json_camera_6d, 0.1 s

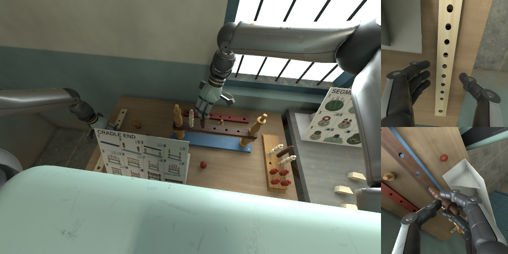R 58 -57 639, -23 71 67, -58 46 -68, 17, tips 0 -13 143, 23 1 141, 0 21 147, -23 1 142. L -476 36 848, 4 50 87, -99 -9 10, 58, tips 0 39 145, 23 -37 146, 0 -37 147, -23 -36 147. Base. Head 8 60. Camera 1542, 0 -50 -87
{"right": {"position": [0.058, -0.057, 0.639], "rotation": [0.786, 0.540, -0.301, -0.575, 0.459, -0.677], "gripper": 0.017, "thumb": [0.000, -0.013, 0.143], "index": [0.023, 0.001, 0.141], "middle": [0.000, 0.021, 0.147], "ring": [-0.023, 0.001, 0.142]}, "left": {"position": [-0.476, 0.036, 0.848], "rotation": [-0.125, 0.863, -0.490, -0.991, -0.089, 0.096], "gripper": 0.058, "thumb": [0.000, 0.039, 0.145], "index": [0.023, -0.037, 0.146], "middle": [0.000, -0.037, 0.147], "ring": [-0.023, -0.036, 0.147]}, "base": [0.000, 0.000, 0.000], "head": [0.136, 1.048]}

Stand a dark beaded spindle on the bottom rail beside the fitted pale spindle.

{"right": {"position": [0.059, -0.056, 0.642], "rotation": [0.786, 0.540, -0.301, -0.575, 0.459, -0.677], "gripper": 0.002, "thumb": [0.000, -0.004, 0.139], "index": [0.023, 0.001, 0.141], "middle": [0.000, 0.011, 0.145], "ring": [-0.023, 0.001, 0.141]}, "left": {"position": [-0.476, 0.036, 0.848], "rotation": [-0.125, 0.863, -0.490, -0.991, -0.090, 0.096], "gripper": 0.058, "thumb": [0.000, 0.039, 0.145], "index": [0.023, -0.037, 0.146], "middle": [0.000, -0.037, 0.147], "ring": [-0.023, -0.037, 0.146]}, "base": [0.000, 0.000, 0.000], "head": [0.136, 1.048]}
